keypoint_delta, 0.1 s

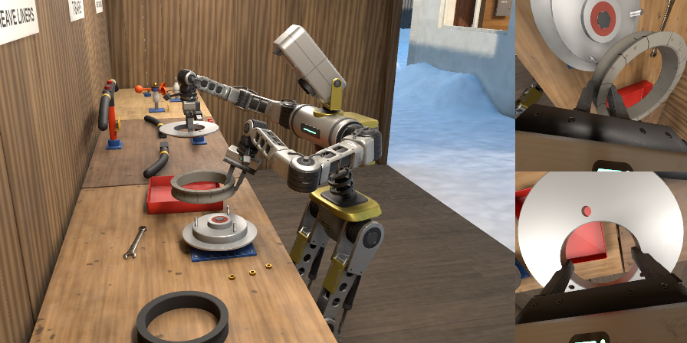R -273 504 1934, 0 100 0, -20 0 98, 104. L -82 585 1519, -38 92 8, -90 -38 20, 26. Base. Camera 753, 0 33 94, 100 0 0

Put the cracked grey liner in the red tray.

R501496500501501494499501505 L478500541520507504473488512 B500500500
